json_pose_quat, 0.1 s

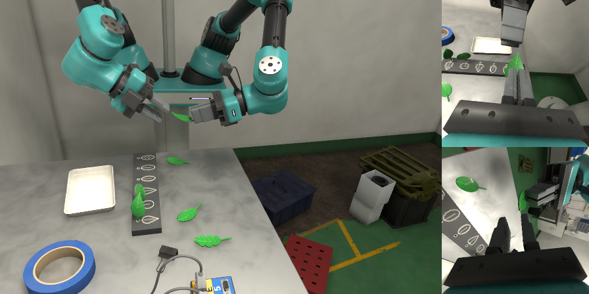R 700 -17 176, -1 79 -62, -4 61 79, 22. L 686 71 161, -1 -96 -29, -100 1 0, 3. Camera 1424 16 504, -85 14 -51, 13 99 5
{"right": {"position": [0.700, -0.017, 0.176], "rotation": [0.004, -0.021, 0.899, 0.438], "gripper": 0.022}, "left": {"position": [0.686, 0.071, 0.161], "rotation": [0.424, 0.565, -0.571, 0.419], "gripper": 0.003}}

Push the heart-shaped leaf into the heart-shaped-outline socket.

{"right": {"position": [0.685, -0.016, 0.185], "rotation": [0.003, 0.000, 0.876, 0.482]}, "left": {"position": [0.681, 0.066, 0.168], "rotation": [0.428, 0.563, -0.568, 0.421], "gripper": 0.000}}
